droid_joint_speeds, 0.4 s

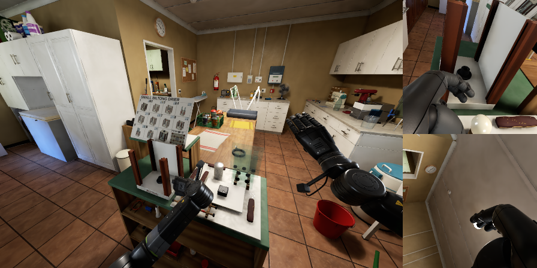R joints 64 58 -57 110 -31 -29 54, 609 -243 407, 98 -16 -7, 16 67 72, 96, tips 15 -12 123, 21 106 124, 4 106 125, -13 107 122, -28 104 102. L joints 33 10 -34 99 -33 -101 126, 573 198 118, 77 0 -63, 0 -100 -1, 62, tips 15 -8 124, 24 -85 125, 6 -85 125, -10 -40 66, -21 -39 60. Torso joints 379. Base. Head 12 24. Camera 84 18 606, 89 19 -41, 21 -98 0

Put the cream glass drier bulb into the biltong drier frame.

[0.00, 0.00, 0.00, 0.00, 0.00, 0.00, 0.00, 0.00, 0.000, 0.000, 0.000, 0.000, 0.000, 0.000, 0.000, 0.000, 0.000, 0.000, 0.000, 0.000, 0.000, 0.000, 0.000, 0.00, -0.01, 0.01, -0.12, 0.00, 0.09, 0.06, 0.35, 0.000, 0.000, 0.000, 0.000, 0.000, 0.000, 0.000, 0.000, 0.000, 0.000, 0.000, 0.000, 0.000, 0.000, 0.000, 0.000, 0.000, 0.000, 0.000, 0.00, 0.00]
